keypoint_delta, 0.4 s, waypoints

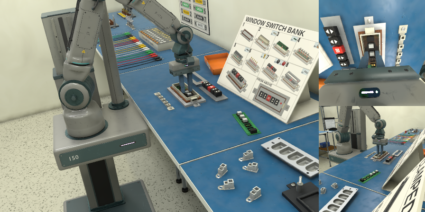R 40 564 1251, 0 100 0, -94 0 -33, 20. Base. Camera 601, -5 45 89, 99 12 0

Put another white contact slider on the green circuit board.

R500503499500501501500501501 B500500500
